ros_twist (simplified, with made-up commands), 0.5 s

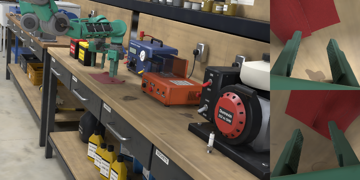R 374 -98 40, 0 1 -100, 65 76 1, 47. L 357 99 39, 0 0 -100, -76 64 0, 47. Base. Camera -396 -1895 486, 44 86 -25, 90 -42 12

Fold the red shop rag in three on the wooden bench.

right_twist: {linear: {x: -0.067, y: -0.003, z: 0.023}, angular: {x: 0.00, y: 0.00, z: 0.00}}
right_gripper: {position: 0.047}
left_twist: {linear: {x: -0.067, y: -0.009, z: 0.023}, angular: {x: 0.00, y: 0.00, z: 0.00}}
left_gripper: {position: 0.047}
cmd_vel: {linear: {x: 0.000, y: 0.000}, angular: {z: 0.000}}
